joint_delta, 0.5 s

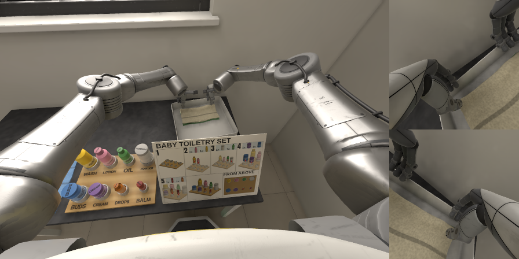R joints 82 32 -111 46 -84 25 -148, 824 -153 84, 0 0 -100, 99 13 0, 27, tips 15 29 135, 25 72 135, 6 72 136, -11 73 131. L joints 78 19 -88 41 -117 45 -124, 810 20 84, 0 0 -100, -100 -3 0, 28, tips 15 -29 134, 25 -72 135, 6 -73 135, -11 -72 131. Torso joints 801. Base. Head -4 52. Camera 134 -6 692, 61 -4 -79, -7 -100 0

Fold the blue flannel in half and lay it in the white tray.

R536528496548490518526501t500499500i500500500m500500499r500500500 L528531499557505533522501t499501500i500499500m500499500r500499500 B500500500
